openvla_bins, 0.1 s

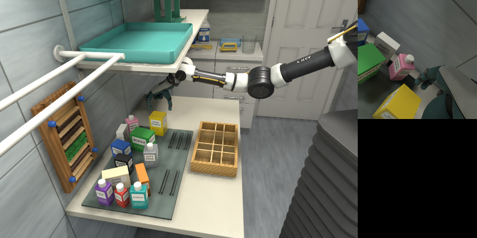R -88 -55 1108, -2 84 54, -99 -9 11, 78, tips 15 0 124, 24 93 125, 6 93 125, -10 40 66, -22 39 59. Base. Camera 696, -2 -84 -54

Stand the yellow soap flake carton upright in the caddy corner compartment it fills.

126 132 130 127 134 130 208 128 128 128 128 128 128 128 128 128 128 128 128 128 128 128 128 128 128
